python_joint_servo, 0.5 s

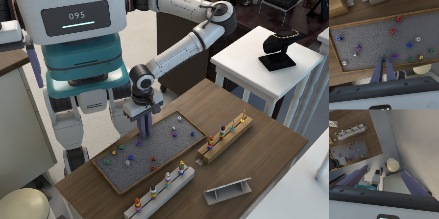R joints 142 36 -114 89 -50 101 -132, 426 -200 384, 0 0 -100, 0 -100 0, 128. L joints 96 38 -116 120 -97 68 104, 363 145 19, 0 0 -100, 36 -93 0, 12. Torso joints 390. Camera 1153 -35 966, -66 21 -72, 30 95 0
right.servo_j([2.474, 0.625, -1.985, 1.551, -0.870, 1.755, -2.303])
right.gripper.move(0.128)
left.servo_j([1.677, 0.656, -2.032, 2.087, -1.699, 1.186, 1.808])
left.gripper.move(0.012)
torso.move(0.390)

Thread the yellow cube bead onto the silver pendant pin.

left.servo_j([1.732, 0.701, -1.999, 2.114, -1.633, 1.231, 1.753])
left.gripper.move(0.009)
